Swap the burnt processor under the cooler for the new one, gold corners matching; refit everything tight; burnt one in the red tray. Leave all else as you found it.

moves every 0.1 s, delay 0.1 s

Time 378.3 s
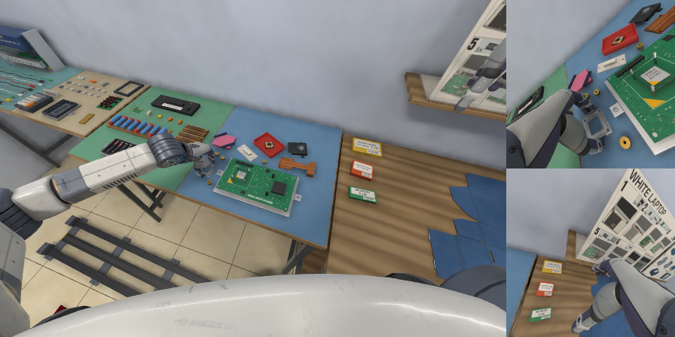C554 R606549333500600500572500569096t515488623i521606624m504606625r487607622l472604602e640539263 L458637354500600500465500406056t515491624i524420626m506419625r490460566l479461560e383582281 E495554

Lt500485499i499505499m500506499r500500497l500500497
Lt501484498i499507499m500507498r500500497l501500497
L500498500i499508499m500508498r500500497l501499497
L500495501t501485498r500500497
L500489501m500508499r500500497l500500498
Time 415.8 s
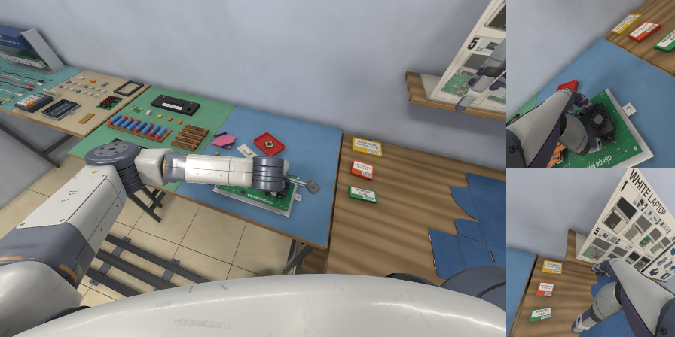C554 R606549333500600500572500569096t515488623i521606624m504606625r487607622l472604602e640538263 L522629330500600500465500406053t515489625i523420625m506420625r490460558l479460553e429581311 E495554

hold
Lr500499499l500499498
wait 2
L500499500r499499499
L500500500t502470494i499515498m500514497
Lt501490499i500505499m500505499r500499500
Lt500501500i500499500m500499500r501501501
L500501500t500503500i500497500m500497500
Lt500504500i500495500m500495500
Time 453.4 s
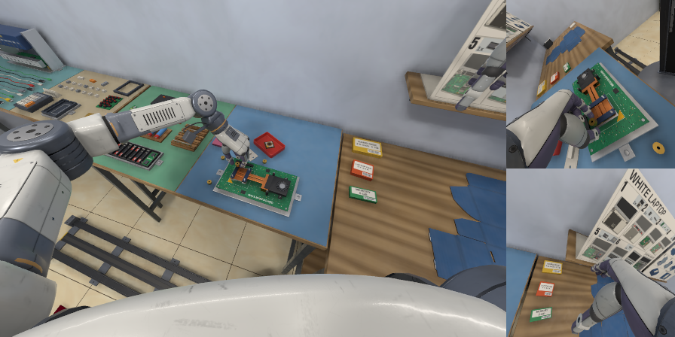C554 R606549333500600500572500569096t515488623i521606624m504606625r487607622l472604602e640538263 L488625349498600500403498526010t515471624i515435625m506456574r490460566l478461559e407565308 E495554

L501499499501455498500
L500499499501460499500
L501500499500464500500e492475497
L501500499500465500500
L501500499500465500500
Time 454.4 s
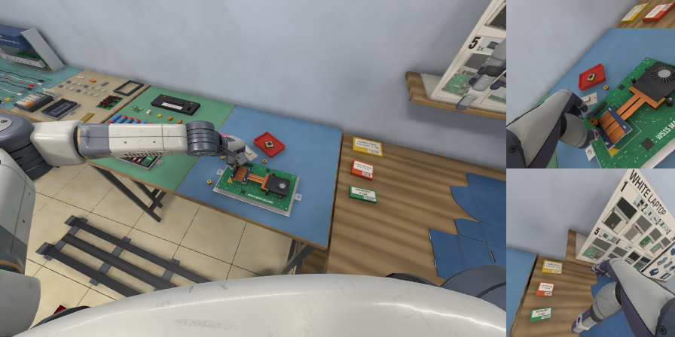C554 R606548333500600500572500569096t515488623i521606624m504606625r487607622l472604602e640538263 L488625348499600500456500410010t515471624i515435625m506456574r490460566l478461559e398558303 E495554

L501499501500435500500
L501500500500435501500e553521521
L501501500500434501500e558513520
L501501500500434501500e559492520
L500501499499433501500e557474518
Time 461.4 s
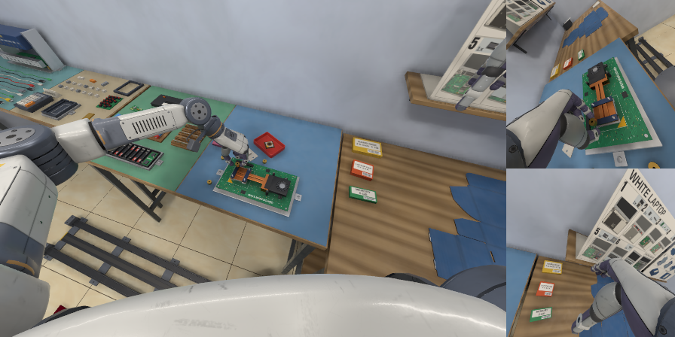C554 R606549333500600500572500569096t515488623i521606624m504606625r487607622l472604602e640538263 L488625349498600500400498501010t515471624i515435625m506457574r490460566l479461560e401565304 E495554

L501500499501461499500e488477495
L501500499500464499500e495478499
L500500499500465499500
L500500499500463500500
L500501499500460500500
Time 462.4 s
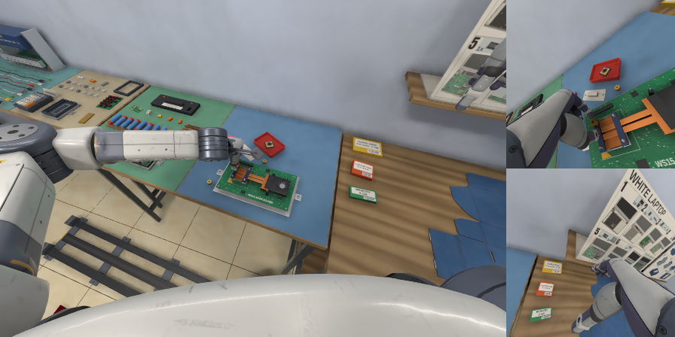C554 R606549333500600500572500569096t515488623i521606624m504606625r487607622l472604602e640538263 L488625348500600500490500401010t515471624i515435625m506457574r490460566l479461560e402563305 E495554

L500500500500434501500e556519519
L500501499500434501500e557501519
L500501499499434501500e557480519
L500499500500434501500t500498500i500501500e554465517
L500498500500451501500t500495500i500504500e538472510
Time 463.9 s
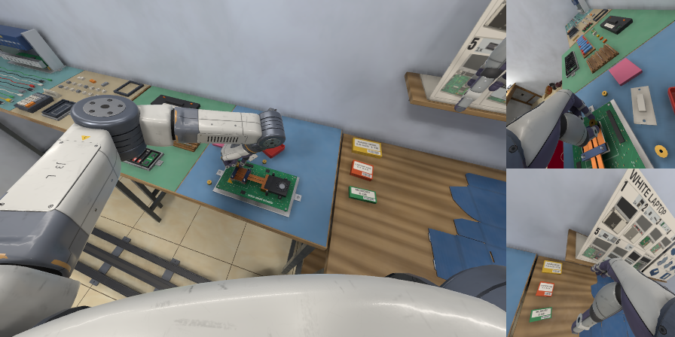C554 R606549333500600500572500569096t515488623i521606624m504606625r487607622l472604602e639538263 L488626348500600500593500462002t515466624i516441625m506456571r491460562l480461557e436558317 E495554

L499500500500564500500m500500497r500500497l500500498
L499500500500565500500m500500497r499500497l500500498e453475488
L500500500499566500500
L500500500499565500500m500500497r500499498l500499498e449481480
L500500500499565499500
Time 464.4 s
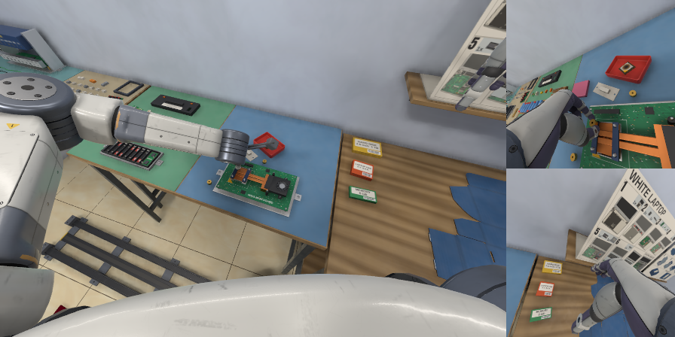C554 R606549333500600500572500569096t515488623i521606624m504606625r487607622l472604602e640538263 L488625348499600500509500400002t516466624i516441625m506456566r490460558l479461553e416547313 E495554

L500500500500559499500m500500497l500499499e467481482
L500500499500551499500t500490497m500499498r499499499l500499499
L500500499499545499500e502465495
L500500500499537499500e517458500
L500499501500528499500t501492498i502511496r500498499l500499499e520466502
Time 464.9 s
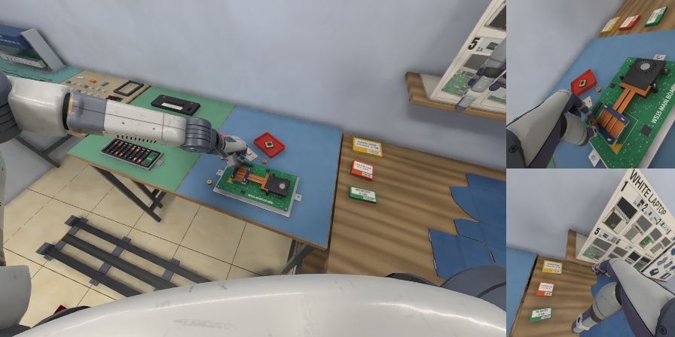C554 R606549333500600500572500569096t515488623i521606624m504606625r487607622l472604602e640538263 L488625348499600500426499433002t515464624i515439626m507455563r490459557l478459551e404536306 E495554

L500499502500521499500e505493501
L500500502500519500500
L500500501500519500500e478539497
L500500500500519500500e478546496
L500500500500521500500e483547496
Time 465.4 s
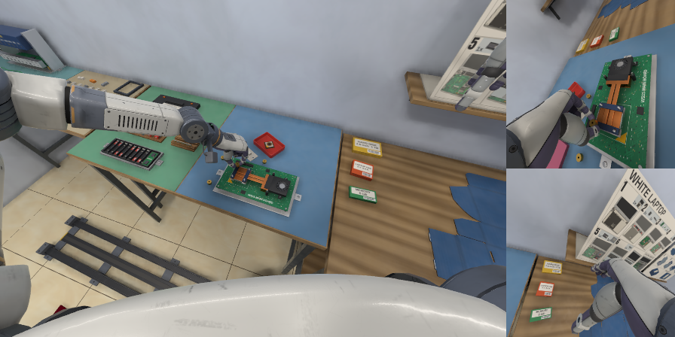C554 R606549333500600500572500569096t515488623i521606624m504606625r487607622l472604602e640538263 L488625348499600500407499463003t516466624i516441625m507455563r490457556l478458551e404535306 E495554

L500500500500530500500e490554496
L500500500500540500500e503560500
L499500500499548500500
L499500500500556500500
L500500500500563500500
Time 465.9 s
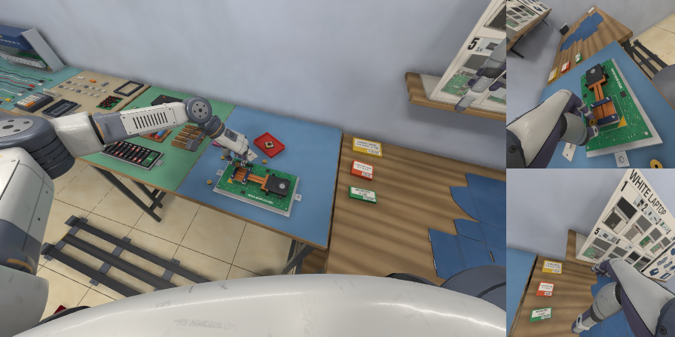C554 R606549333500600500572500569096t515488623i521606624m504606625r487607622l472604602e640538263 L488625348499600500403499523002t516465624i516440625m507455563r490457556l478458551e403561306 E495554

L500500499500566500500e559504524
L500500499500567501500e564495522
L500500499500567501500e564488518
L500500499500567501500
L500500500500567501500e552489507
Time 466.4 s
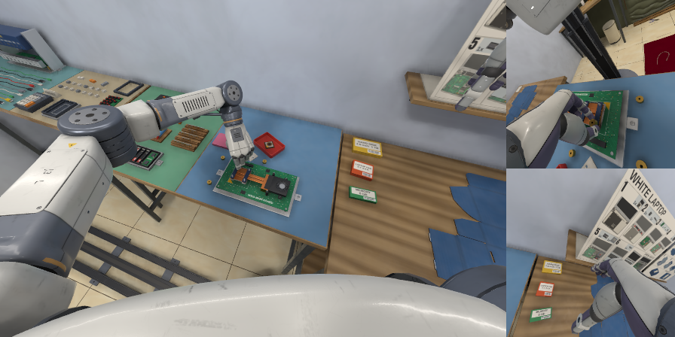C554 R606549333500600500572500569096t515488623i521606624m504606625r487607622l472604602e640538263 L488625348501600500477500597003t516466624i516441625m507455563r490457556l478458551e429562315 E495554

L499500500500567502500t499490496
L499500500501566502500e525498501
L499500500501559502500t499493498i501506498
L500500500500536501500t500498500i500501500
L499499500501515501500t501501500i500498500
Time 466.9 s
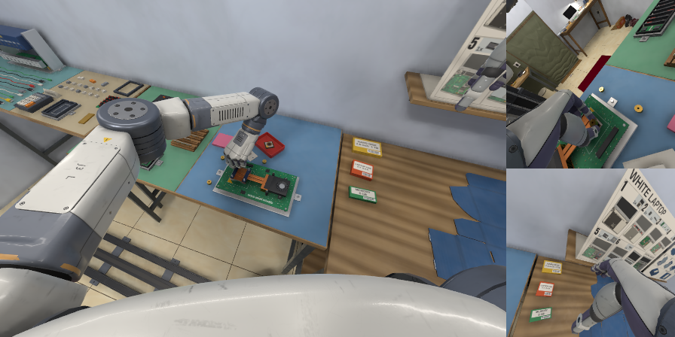C554 R606549333500600500573500569096t515488623i521606624m504606625r487607622l472604602e639538263 L488626348500600499573500568003t516466624i516441625m507455563r490457556l478458551e446560317 E495554

Lt500503500i500496500
hold
Li500499500
Lt500502500m500500502r500501502l500501501
Lt499502500i499499500m500502504r500502504l500501503
Lm500501507r500501503l501502506
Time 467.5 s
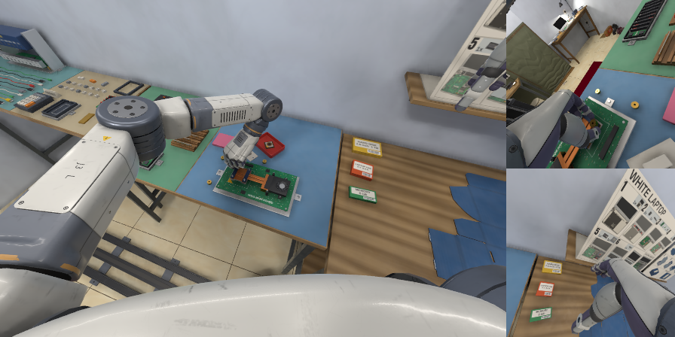C554 R606549333500600500572500569096t515488623i521606624m504606625r487607622l472604602e640538263 L488625348500600500577500564008t516470624i516437625m507455563r490458556l478459551e446559318 E495554

Lm500500505r500501506l500500504
Lm500500503l500500502
Lm500500502r500501504l500500502
L500500500500483500500m500500502r500500502
L500501500500458500500m500500502r500500502e497505500
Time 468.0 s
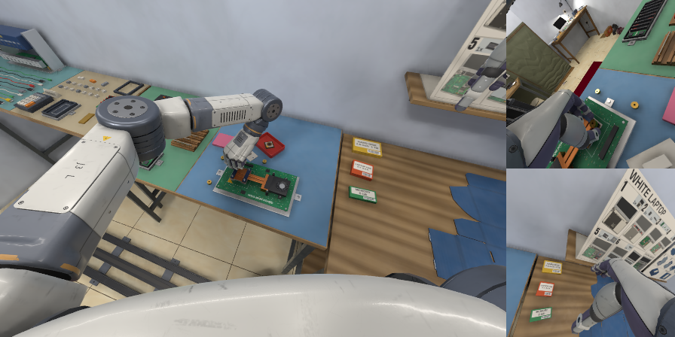C554 R606549333500600500572500569096t515488623i521606624m504606625r487607622l472604602e640538263 L488625348500600500577500564010t515471624i515436625m507457570r490460564l478460556e446559318 E495554

L500501500500440500500m499500502l501500502e487504499
L500500501500435500500m499500502
L500500500500434499500m500500502e460509496
L499500500500434499500l500501501
L499500500501434499500i500499500
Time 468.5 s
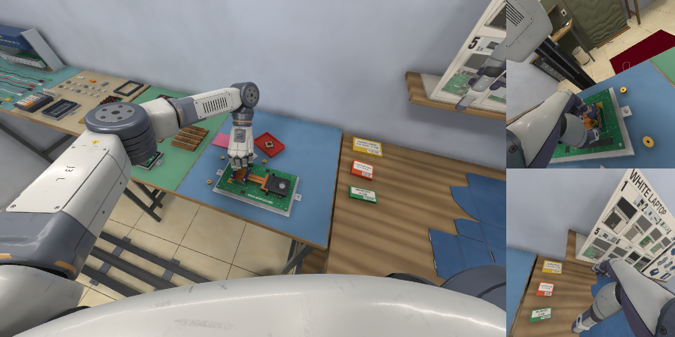C554 R606549333500600500572500569096t515488623i521606624m504606625r487607622l472604602e639538263 L488625348499600500498500600010t515471624i515436625m506457573r490460566l479460559e437562317 E495554

L500500500500434499500
L500500500500434499500e437505478
L500500499501434499500
L500499499501440499500
L500498499501448499500e462486481
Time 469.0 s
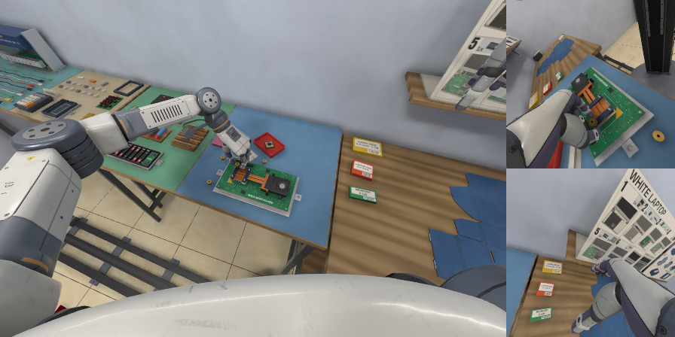C554 R606549333500600500572500569096t515488623i521606624m504606625r487607622l472604602e640538263 L488626349498600500409498541010t515471624i515435625m507457574r490460566l478461560e409565308 E495554

L501499500501453499500
L501500499501458499500
L501500499500462499500e490477496
L500499499500465499500
L500499499500466500500
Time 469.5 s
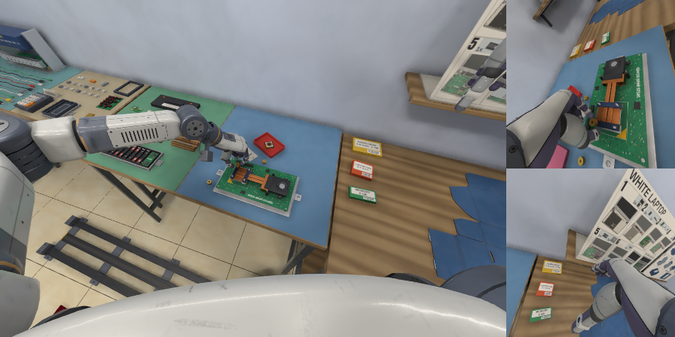C554 R606549333500600500573500569096t515488623i521606624m504606625r487607622l472604602e640538263 L488626348499600500407499465010t515471624i515435625m507457574r490460566l478461560e396557302 E495554

L500500499500464500500
L500501500500461500500
L501500501500459499500e509513505
L501499502501452500500
L501500501501443500500
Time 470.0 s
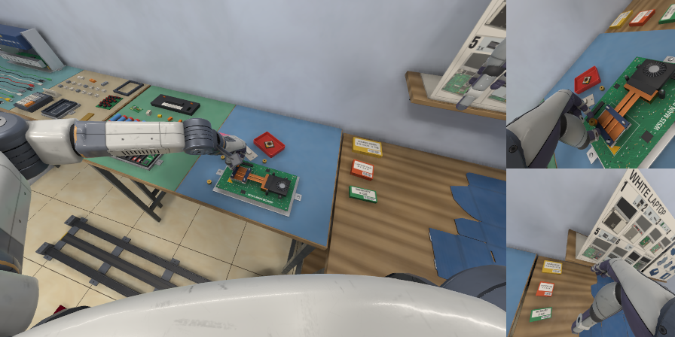C554 R606548333500600500572500569096t515488623i521606624m504606625r487607622l472604602e640538263 L488625348499600499445499417010t515471624i515435625m507457574r490460566l478461560e397557303 E495554

L501501501501436500500e543520521
L501500501500434500500
L501500501500434501500e557517520
L500501499499434501500e558502519
L500501499499434501500e559479519
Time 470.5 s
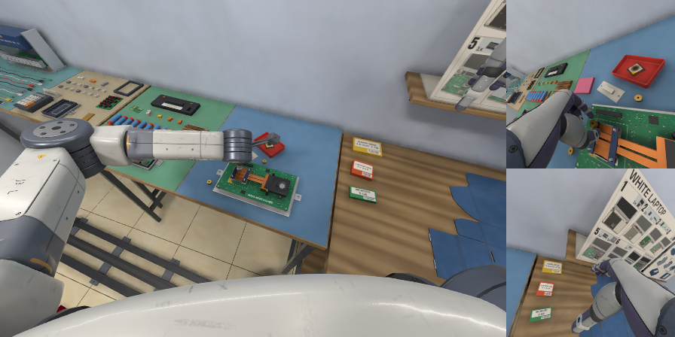C554 R606549333500600500573500569096t515488623i521606624m504606625r487607622l472604602e639538263 L488625349501600500544500410010t515471624i515435625m507457574r490460566l478461560e417567311 E495554

L500499500500434501500t500498500e555464516
L500499500500451502500t500495500i500503500e542470510
L500499499499476501500
L500499499499493500500t500496500i500503500
Lt500496500i500503500
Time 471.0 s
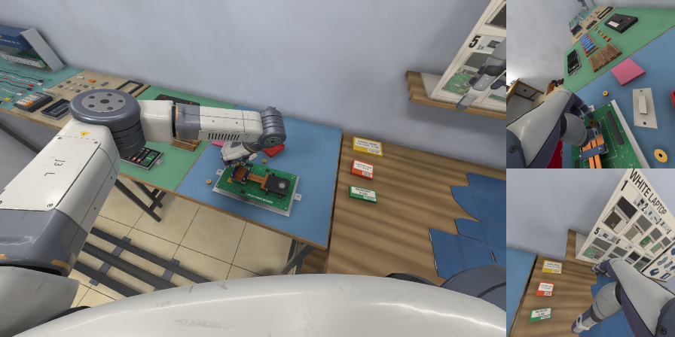C554 R605548333500600500572500569096t515488623i521606624m504606625r487607622l472604602e639538263 L488625348499600501597501476006t515468624i515437625m507457574r490460566l478461560e437556317 E495554

Lt500501500i500503501
Li501503501
Lt500497500i500501500
Lt500493498i500505498l500500499
Lt501489497i501509497m500500497r500500497l501500497
L500501500500501500500t501487496i502511496
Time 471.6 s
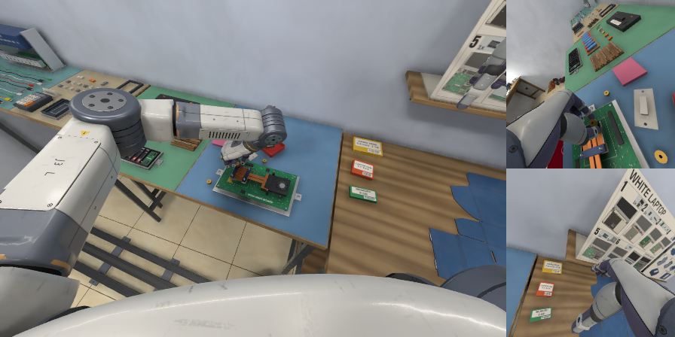C554 R606548333500600500572500569096t515488623i521606624m504606625r487607622l472604602e639538263 L488625348500600500597500477003t515467625i515439626m507457574r490460566l478461560e438556318 E495554

L500500501500518500500m500500497r500500497l501499497
L499500501500542500500i502511496m500500497r500500497l501499497
L499500500500559500500m500500497e465477496
L499500500500564500500m500500497r500500497l500500498
L500500500500566500500e454476488
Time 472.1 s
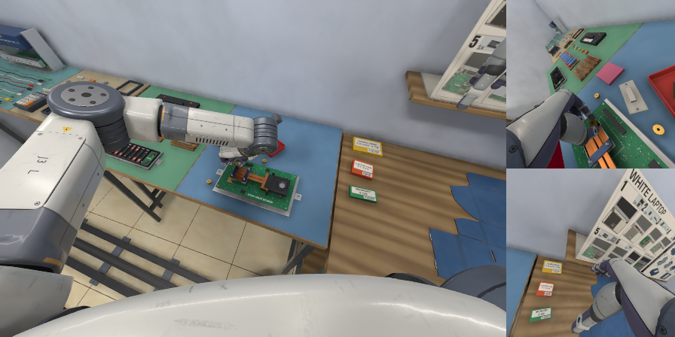C554 R606548333500600500572500569096t515488623i521606624m504606625r487607622l472604602e639538263 L488625348500600500583500444002t515466624i516441625m507456570r490460561l479460555e430551317 E495554

L500500500500566500500t501487496m500500497r500499497l500500498
L500500500499566500500e452482481
L500500500499565499500m500500497l500499498
L500500500500559499500r499499499e467482482
L500500500500551499500
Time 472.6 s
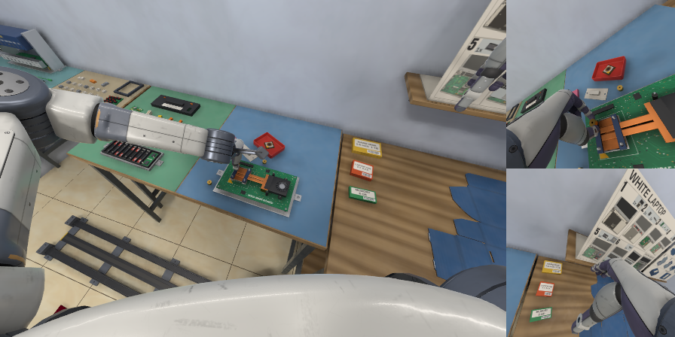C554 R606549333500600500573500569096t515488623i521606624m504606625r487607622l472604602e640539263 L488626348498600499476499403002t515465624i516440625m507456565r490459557l479460552e408543309 E495554

L500500499499544499500m500499498r500499499l500499499e502468495
L501500500499536499500
L500500500500527499500
L500499501501521499500e512484501
L501500502501518500500
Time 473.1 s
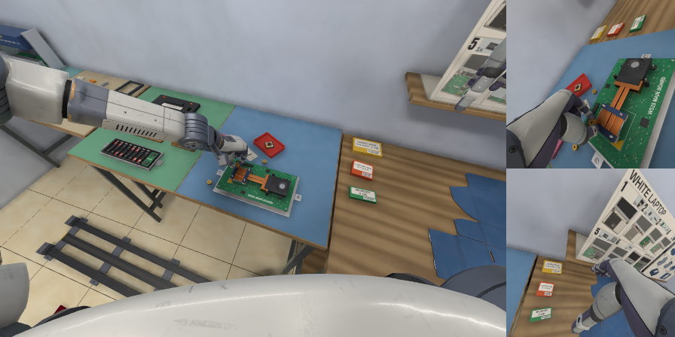C554 R606549333500600500572500569096t515488623i521606624m504606625r487607622l472604602e640538263 L488626348499600499419499441002t514464624i516439625m507455562r490458556l478458551e409528306 E495554

L501500501500517500500
L500500500500518500500e473546496
L500500500500518500500
L500500500500521500500e484547496
L501500500500531500500e492556497
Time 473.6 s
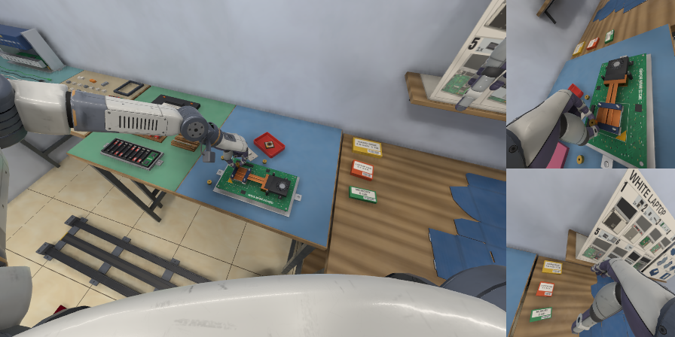C554 R606549333500600500572500569096t515488623i521606624m504606625r487607622l472604602e640538263 L488626348499600500405499468002t515465624i516440625m507455562r490458556l478458551e402540305 E495554

L500500500499541500500e505565501
L499500501499550500500
L500501500499558500500
L501500500500564500500
L501500499500566500500e560502523
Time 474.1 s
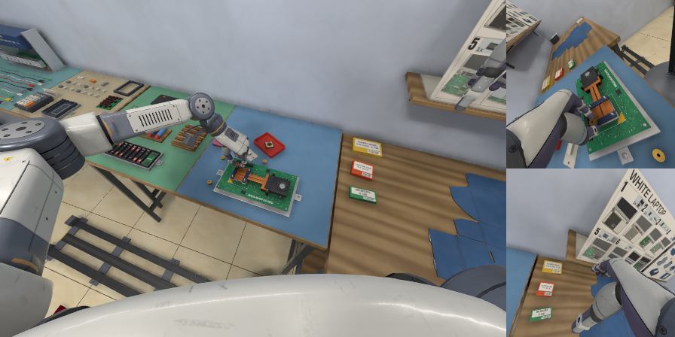C554 R606549333500600500572500569096t515488623i521606624m504606625r487607622l472604602e640538263 L488626348499600500408499538002t515464624i516439625m507455562r490458556l478458551e408564308 E495554

L500501499500566500500e564493522
L500500499500566501500
L500500499500566502500e557488510
L500500499500566502500
L500500500500567502500t502487496i502509498r499499499
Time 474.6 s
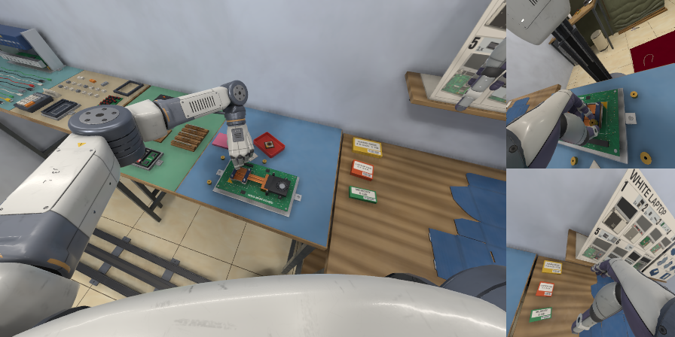C554 R606549333500600500573500569096t515488623i521606624m504606625r487607622l472604602e639538263 L488626348501600500493500600002t515466624i516441625m507455562r490458556l478458551e436562316 E495554

L500500500501567501500e524496502
L499500500501555501500t500492498i500505499
L499500500501532501500t499499500i499501499r501501501
Lt499502500i500498499
Lt499504500i500496500
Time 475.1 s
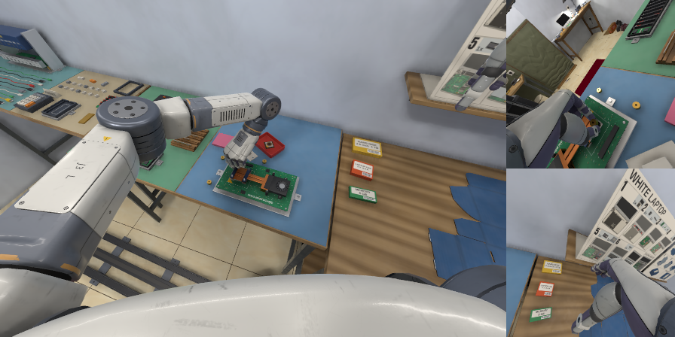C554 R605549333500600500572500569096t515488623i521606624m504606625r487607622l472604602e639538263 L488625348501600499574500567003t516466625i516440626m507455562r490457556l478458551e446559318 E495554

Li500497500
Li499499500
Lt499502500m500501505r500501504l500501501
Li500499500m500501506l500502505
Lm500502506r499501503l500501504
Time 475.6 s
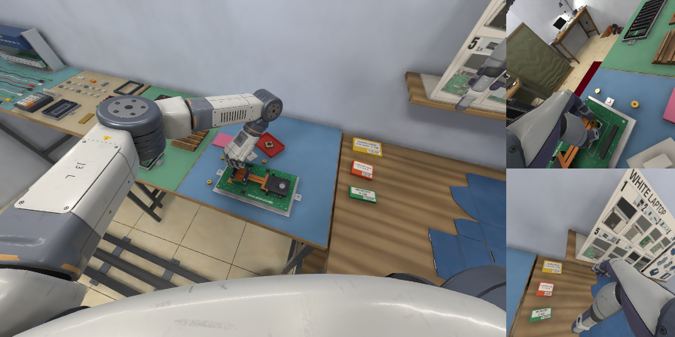C554 R606549333500600500572500569096t515488623i521606624m504606625r487607622l472604602e640538263 L488625348500600500577500564009t515471625i515437625m507456565r491459559l478459551e446559318 E495554

Li500499500m499500506r499501505l500500504
Ll501501504
Lm500499504r500500504l501501504
hold
L500500500500498500500m500500502
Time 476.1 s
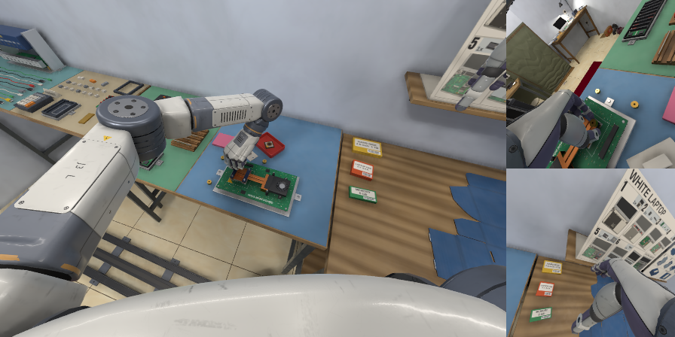C554 R606549333500600500572500569096t515488623i521606624m504606625r487607622l472604602e640538263 L488625348500600500577500564011t515472625i515435625m506457573r490460565l479461559e446559318 E495554

L500501500500478500500r500500501
L500501500500454500500e494507499
L499501500500438500500e484506499
L499500501500434500500
L499501500500435500500e457510494
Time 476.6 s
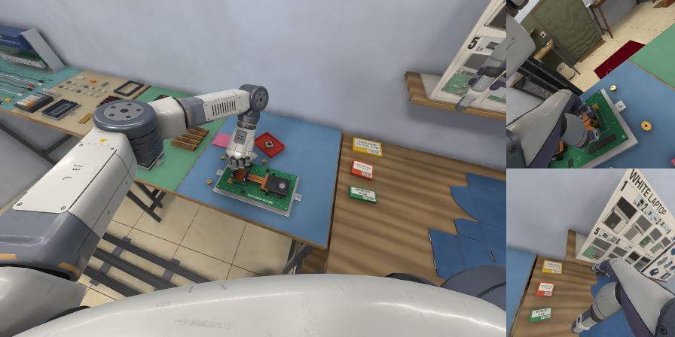C554 R606549333500600500572500569096t515488623i521606624m504606625r487607622l472604602e639538263 L488626348499600500526500597010t515472625i515435625m506457574r490460566l479461559e444561317 E495554

L499501500501435500500
L500501500501435499500i499499501
L500501500501434499500
L500499500501434499500e437504477
L500499499501435499500
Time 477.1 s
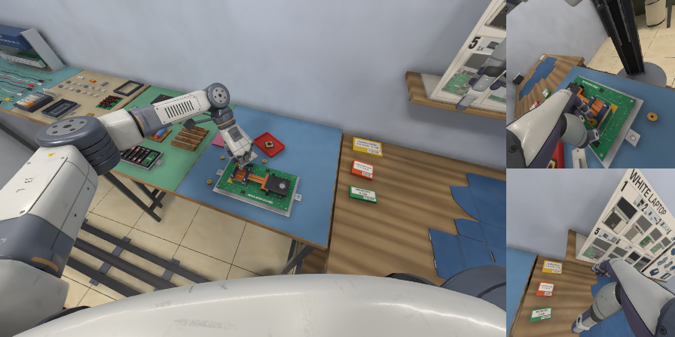C554 R606549333500600500572500569096t515488623i521606624m504606625r487607622l472604602e640538263 L488626348498600500425499566011t515472625i515434626m506457574r490460566l479461559e419566312 E495554

L500499499501441499500
L500500499501449499500e464486482
L501499500501455499500
L501499499501459499500
L501500499500463499500e490478496
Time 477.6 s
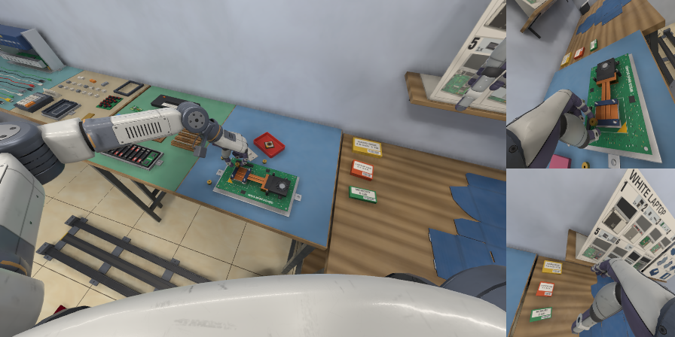C554 R606549333500600500572500569096t515488623i521606624m504606625r487607622l472604602e640538263 L488626349499600500402499480011t515472625i515435626m506457574r490460566l479461559e398562303 E495554

L500500499500465499500
L500500499500465500500
L501500499500462500500
L501500500500459500500
L500500501500455500500
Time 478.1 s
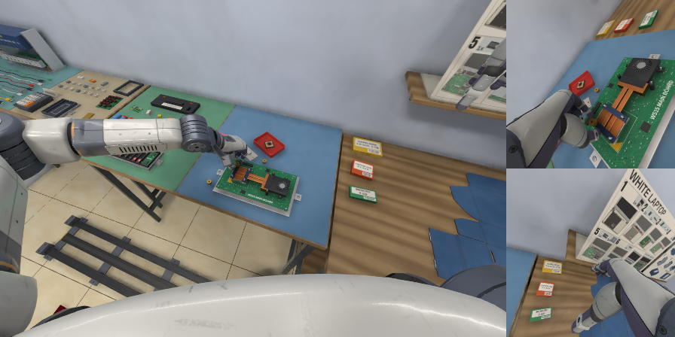C554 R606549333500600500572500569096t515488623i521606624m504606625r487607622l472604602e640538263 L488625348499600500432499427011t515472625i515435626m506457574r490460566l479461559e396556302 E495554

L501499501501447500500t501499499e525519513
L502499501501439500500
L503499500501435500500t505499500e548519522
L504500499500434500500t510499500
L502501500500433501500t504500500e559513520
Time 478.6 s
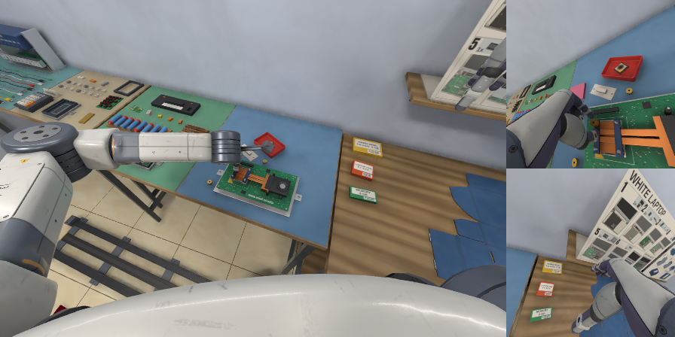C554 R606549333500600500573500569096t515488623i521606624m504606625r487607622l472604602e640538263 L488626348500600500520500402010t514471624i515435626m506457574r490460566l479461559e408566308 E495554

L501501499499433501500e559493520
L500500500500434501500t499500500e557472519
L499499500500439501500t499497500i501507499e548466514
L500499500500461501500e530478507
L500499500499483501500t500497501i501506500
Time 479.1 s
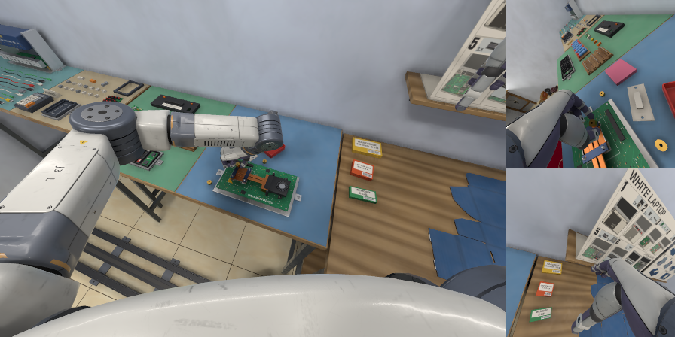C554 R605549333500600500573500569096t515488623i521606624m504606625r487607622l472604602e639538263 L488626348500600501595500470007t515470624i515438625m506457574r490460566l479461559e434561316 E495554

Lt500497500i500499500
Lt500496500
Lt500497499i501505499
Lt500493498i501510498m500500497r500500497l500500498
Lt500494498i501508498
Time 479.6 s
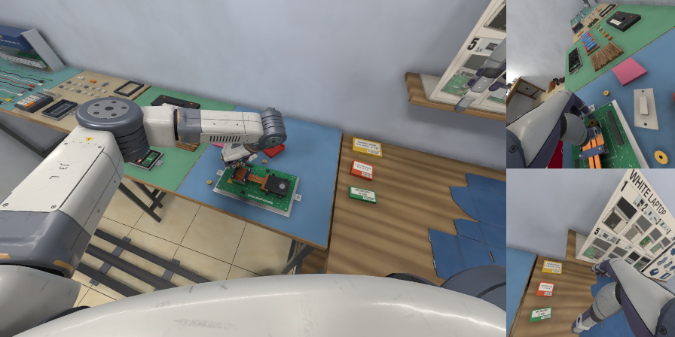C554 R606549333500600500573500569096t515488623i521606624m504606625r487607622l472604602e640538263 L488626348499600500597501477004t516467624i516440626m506457574r490460566l479461559e437560317 E495554

L500500500500506500500t500494498i501508497m500500497r500500497l501500497
L500500500500527500500t500493498i501508498m500500497r500500497e486488500
L500500500500550500500m500500497r500500497l501499498
L500499499500563500500t500495499i501505499m500500497r500500497l500499498e459475494
L500499499499565500500t500494498i501506498m500500497r500499498
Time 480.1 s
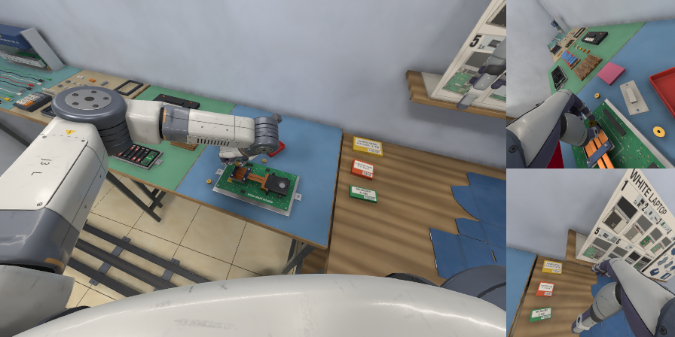C554 R605548333500600500572500569096t515488623i521606624m504606625r487607622l472604602e639538263 L488625349499600500578501437003t516467624i516441626m506456569r490460561l479460555e432554317 E495554

L500500499499565500500t499493498i501508497m500500497r500499498l500499498e450478486
L500501500499566499500t499492498i501509497m500500497r500499498e449479482
L500500500500566499500t499491498i502511497r500499498l500499498
L499500499500564499500t499490497i502512496m500499498r500499498e458481479
L499500499500555499500m500499498
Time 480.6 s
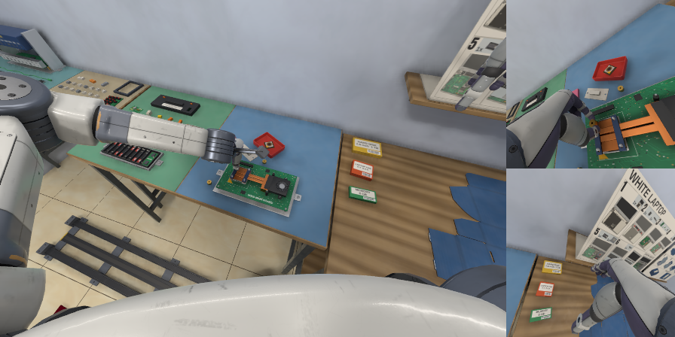C554 R606549333500600500572500569096t515488623i521606624m504606625r487607622l472604602e639538263 L488626348499600500478500402002t516466624i516441626m507456565r490459558l479459552e410545310 E495554

L499501499499546499500i502513495r499499498l500500499
L500501500499540499500e504470497
L500500500500534499500
L499500501500526499500e514477502
L500500502500521500500e499502500
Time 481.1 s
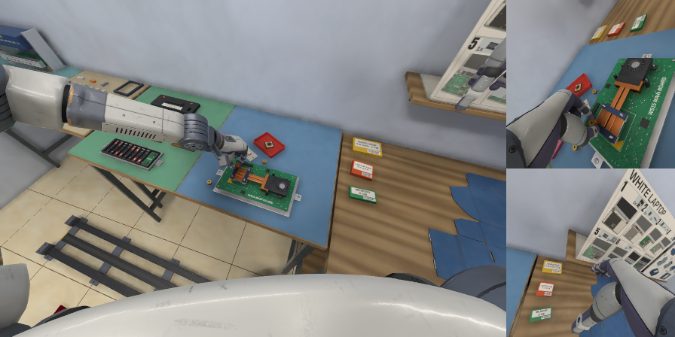C554 R606549333500600500572500569096t515488623i521606624m504606625r487607622l472604602e639538263 L488626348499600500419499442002t516465624i516440626m507455563r490458556l478459551e406532306 E495554

L500500501500519500500
L499500501500520500500t499495499i501510497r500499500e479540496
L499500501500521500500t499497499i501506498e480546495
Re500500500 L499500500500526500500m500500502r500500502l501500501e486552496
L500500500500535500500t499495499i501508498l501501502e498558499
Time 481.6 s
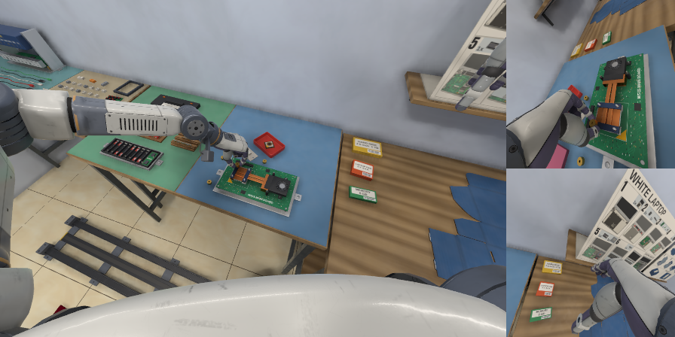C554 R606549333500600500572500569096t515488623i521606624m504606625r487607622l472604602e640538263 L488626348499600500404499473003t516467624i516441626m507455563r490457556l478459551e401543305 E495554

L499500500500543500500t499496499i501507498m500501502e510559502
L499501500500551500500m500501502r500500501
L499501501500558500500l500500501
L500500501500564500500i502508497
L500500500499566501500t500496499i502510497e562499523
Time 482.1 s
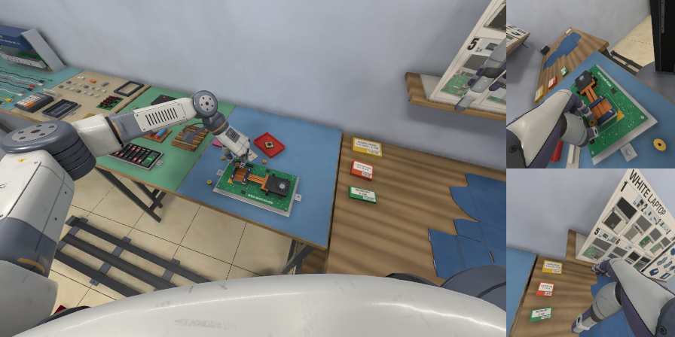C554 R606549333500600500573500569096t515488623i521606624m504606625r487607622l472604602e640538263 L488626348500600500409500542003t515466624i516440626m507456566r490458558l479459553e409565308 E495554

L500500500500566501500t500494498m500499499r500500499l500500499e565488522
L499500500500567501500t500492498i501511497m500499498r500500498l500499498
L499500500500566501500t500491497m500499498r500499498e554488509
L499500500500566502500t500490497i502513496m500500498
L497500501501565502500r500499499
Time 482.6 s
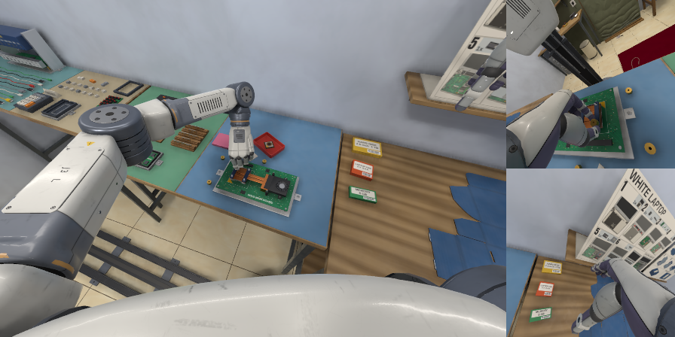C554 R605549333500600500572500569096t515488623i521606624m504606625r487607622l472604602e639538263 L489626348501600500509500600004t517467624i516441626m507455564r490457557l478458552e437562317 E495554

L494500502501565502500m500500499l500500499e517495500
L492500503501551502500t501498500i501505499e506497500
L491500506501527502500t501506502i499497501m500500501l500500501
Lt502508501i499494500r500500501l500500501
Lt502507501i499494500
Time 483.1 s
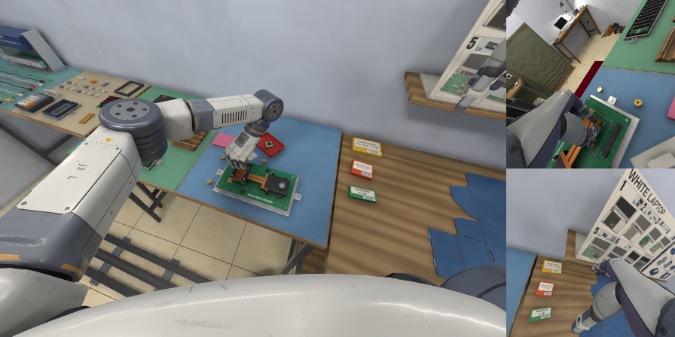C554 R606549333500600500572500569096t515488623i521606624m504606625r487607622l472604602e640538264 L489625348500600499577501564002t513466624i516442626m507455564r490457556l478458551e447560318 E495554

Lt503504500i500496500
hold
Lt500499500i499497500
Lt500499500
Li499498500
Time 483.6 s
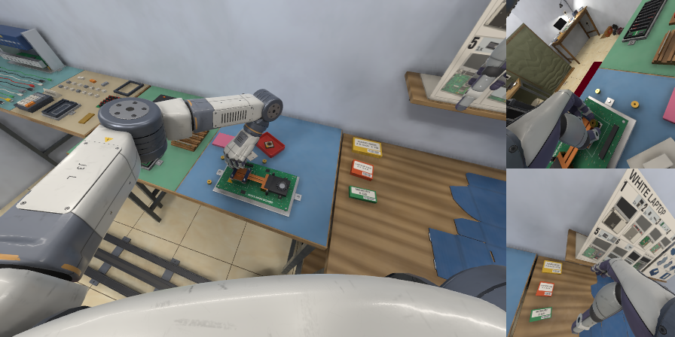C554 R606549333500600500572500569096t515488623i521606624m504606625r487607622l472604602e639538263 L488625348499600500577501564009t516470624i515437626m507455564r490457557l477458552e446560318 E495554

hold
hold
L500497500t500502500i500495500m500500502r500501501l501500501
L500493500500499500500r500500503l501503503
L500487500500493500500i500498500m500503505r500502505l501501503
